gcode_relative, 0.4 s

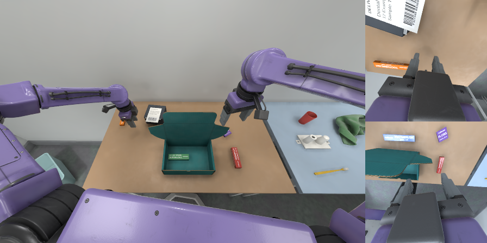R 426 -142 300, 0 0 -100, 39 -92 0, 75. L 475 337 115, 0 0 -100, -98 -18 0, 36. Base. Camera 122 10 674, 58 8 -81, 14 -99 0

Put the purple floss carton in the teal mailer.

T1 G91 G1 X69.0 Y-31.7 Z-62.7 A0.2 B-0.1 C7.3 S75.1
